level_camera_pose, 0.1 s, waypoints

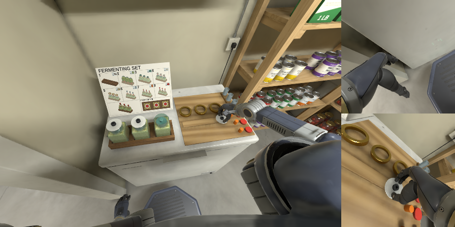R 321 594 439, 0 100 0, -16 0 99, 35, tips 15 22 124, 24 72 125, 6 72 125, -10 40 66, -21 39 60. L -265 962 1, 0 100 0, 24 0 -97, 96, tips 15 12 123, 21 -106 124, 4 -106 125, -13 -107 122, -28 -104 102. Base. Head -14 52. Camera 1483, 0 78 62, 100 0 0
R580649360500600500484500599035t500500500i500500500m500500500r500500500l500500500 L434740250500600500524500403096t500500500i500500500m500500500r500500500l500500500 B500500500 E500500

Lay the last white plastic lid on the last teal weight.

R580649360500600500485500599025t500507500i500492500m500493500r500499499l501500499 L434740250500600500525500403096 E505496
